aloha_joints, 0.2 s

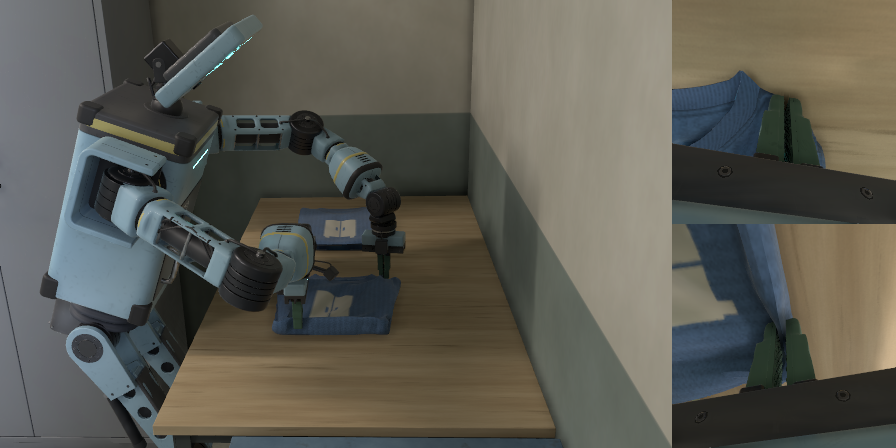R joints 88 34 -93 118 67 -85 85, 365 -114 35, -1 0 -100, 0 -100 0, 6. L joints 109 24 -122 71 101 -59 -57, 573 196 14, 0 -1 -100, 98 -19 1, 3. Torso joints 457. Base. Camera 529 -1630 831, -4 94 -34, 100 3 -3
[1.904, 0.418, -2.124, 1.232, 1.767, -1.027, -1.001, 0.03, 1.535, 0.599, -1.630, 2.059, 1.164, -1.486, 1.488, 0.06, 0.457, 0.000, 0.000, 0.000]

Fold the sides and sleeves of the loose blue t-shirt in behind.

[1.902, 0.417, -2.126, 1.233, 1.763, -1.023, -0.997, 0.02, 1.536, 0.597, -1.630, 2.057, 1.165, -1.489, 1.488, 0.03, 0.457, 0.000, 0.000, 0.000]
